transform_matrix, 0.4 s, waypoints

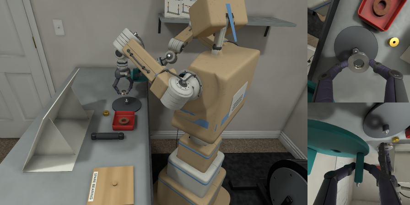R 487 9 170, 71 49 -50, -57 82 0, 11, tips 0 -13 145, 0 14 146. L 478 124 102, 0 0 -100, 29 96 0, 48, tips 0 33 145, 0 -32 146. Base. Camera -259 780 653, 52 -66 -54, -77 -63 4
right matrix: -0.415 -0.568 0.711 0.487 -0.282 0.823 0.493 0.009 -0.865 0.005 -0.502 0.170; gripper: 0.011; thumb: 0.000 -0.013 0.145; index: 0.000 0.014 0.146
left matrix: -0.956 0.295 0.000 0.478 0.295 0.956 -0.001 0.124 0.000 -0.001 -1.000 0.102; gripper: 0.048; thumb: 0.000 0.033 0.145; index: 0.000 -0.032 0.146
base: 0.000 0.000 0.000

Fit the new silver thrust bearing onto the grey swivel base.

right matrix: -0.412 -0.568 0.713 0.487 -0.285 0.823 0.491 0.009 -0.865 0.000 -0.501 0.171; gripper: 0.000; thumb: 0.000 0.018 0.125; index: 0.000 -0.031 0.114
left matrix: -0.955 0.295 0.000 0.467 0.295 0.955 -0.002 0.120 0.000 -0.001 -1.000 0.080; gripper: 0.034; thumb: 0.000 0.017 0.141; index: 0.000 -0.010 0.140
